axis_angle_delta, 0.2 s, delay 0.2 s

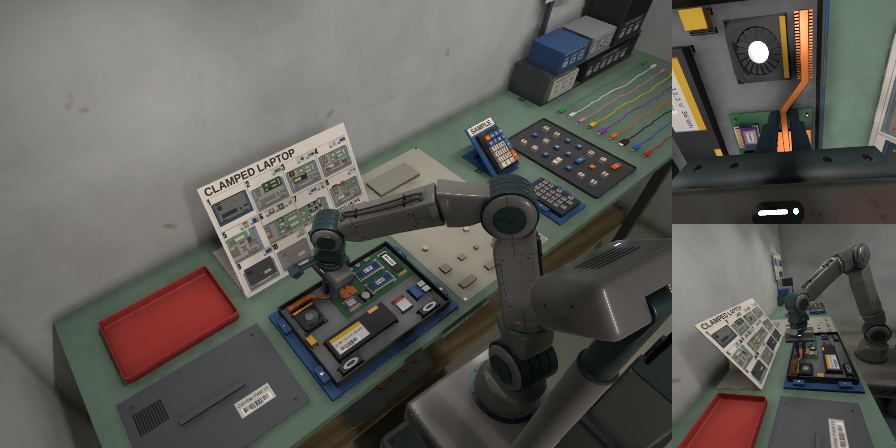R 432 254 40, 0 0 -100, 100 5 0, 14. Base. Camera -131 597 986, 58 -37 -73, -56 -83 -2

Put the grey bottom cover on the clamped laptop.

position: 0.0 0.0 2.4
base: 0.0 0.0 0.0
